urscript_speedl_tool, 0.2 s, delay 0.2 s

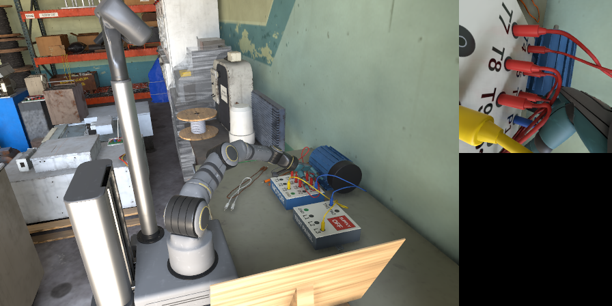R 320 680 1170, 54 67 -51, 72 -5 69, 65, tips 13 -15 101, 12 87 104, 5 37 66. Base. Camera 764, -2 41 91, 100 6 0

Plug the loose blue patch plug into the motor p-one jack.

speedl(in_tool([-0.104, -0.056, -0.201, -0.48, 0.47, -0.58]), a=5)
rq_move(95)
set_thumb([-0.002, 0.035, 0.007])
set_index([-0.004, 0.010, 0.000])
set_middle([0.000, 0.000, -0.005])
set_base([0.000, 0.000, 0.00])
